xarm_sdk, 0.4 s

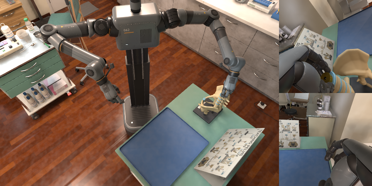R 483 -147 475, -12 45 -89, 99 15 -6, 28, tips 17 16 108, 27 77 109, 6 43 74, -13 40 67. L 420 539 296, 2 -1 -100, -91 41 -2, 21, tips 18 -29 123, 25 -68 125, 6 -66 124, -13 -42 57. Base. Camera 1100 -79 1389, -57 4 -82, 11 99 -3
right.set_servo_cartesian([482.7, -146.7, 474.6, -176.2, -27.3, 96.9])
right.set_gripper_position(245)
right.move_thumb(17.5, 15.8, 107.5)
right.move_index(26.7, 76.7, 109.2)
right.move_middle(5.6, 43.4, 74.4)
right.move_ring(-13.1, 40.3, 66.6)
left.set_servo_cartesian([420.0, 538.7, 295.6, -178.9, -0.1, -114.3])
left.set_gripper_position(188)
left.move_thumb(18.0, -29.3, 123.4)
left.move_index(25.4, -67.8, 125.2)
left.move_middle(5.6, -66.4, 123.6)
left.move_ring(-13.4, -41.8, 56.9)
base.move(0.0, 0.0, 0.0)

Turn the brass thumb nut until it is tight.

right.set_servo_cartesian([483.5, -145.0, 474.3, -176.1, -27.2, 96.9])
right.set_gripper_position(244)
right.move_thumb(17.4, 15.9, 107.5)
right.move_index(26.8, 76.5, 109.2)
right.move_middle(5.6, 43.5, 74.0)
right.move_ring(-13.2, 40.3, 66.7)
left.set_servo_cartesian([422.5, 539.6, 295.4, -177.8, -0.4, -160.7])
left.set_gripper_position(65)
left.move_thumb(17.6, -39.5, 120.7)
left.move_index(25.3, -59.1, 123.1)
left.move_middle(5.6, -62.9, 122.5)
left.move_ring(-13.3, -41.6, 57.0)
